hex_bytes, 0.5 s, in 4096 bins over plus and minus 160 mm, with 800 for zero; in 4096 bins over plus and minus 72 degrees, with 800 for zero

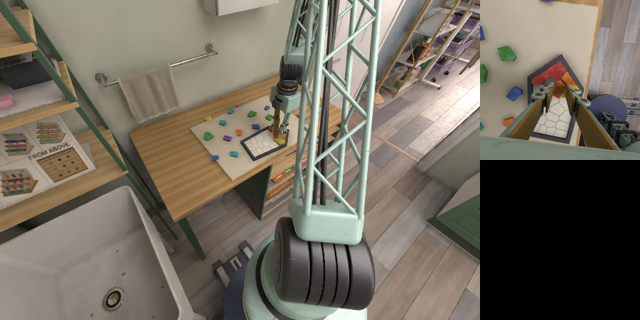R 202 716 780, 0 100 0, 55 0 -84, 33. Base. Camera 784, 0 77 63, 100 0 0

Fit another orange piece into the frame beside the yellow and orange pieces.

81580D875804803800E32800800800
